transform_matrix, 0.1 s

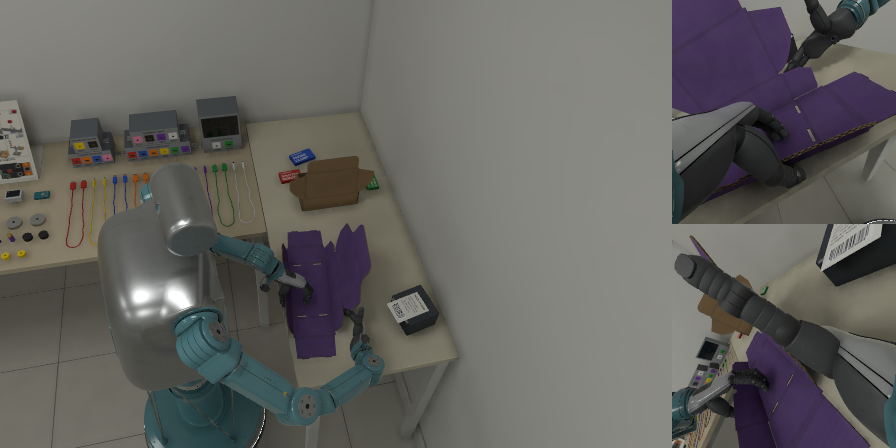R 468 -111 871, -55 83 -3, 76 48 -44, 90, tips 122 2 32, 21 107 124, 4 106 125. L 377 9 824, -9 -25 -96, -99 15 5, 55, tips 15 -13 124, 21 -81 125, 4 -85 125. Base. Camera 60 -867 2387, 28 56 -78, 92 -38 6
right matrix: 0.351 0.757 -0.551 0.468 0.269 0.482 0.834 -0.111 0.897 -0.441 -0.034 0.871; gripper: 0.090; thumb: 0.122 0.002 0.032; index: 0.021 0.107 0.124; middle: 0.004 0.106 0.125
left matrix: -0.128 -0.988 -0.088 0.377 -0.958 0.146 -0.249 0.009 0.258 0.053 -0.965 0.824; gripper: 0.055; thumb: 0.015 -0.013 0.124; index: 0.021 -0.081 0.125; middle: 0.004 -0.085 0.125
base: 0.000 0.000 0.000

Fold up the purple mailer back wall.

right matrix: 0.352 0.757 -0.551 0.468 0.269 0.482 0.834 -0.111 0.897 -0.441 -0.034 0.870; gripper: 0.089; thumb: 0.122 0.000 0.031; index: 0.021 0.105 0.124
left matrix: -0.183 -0.977 -0.111 0.387 -0.948 0.205 -0.242 0.036 0.259 0.061 -0.964 0.825; thumb: 0.015 -0.012 0.124; middle: 0.004 -0.082 0.125
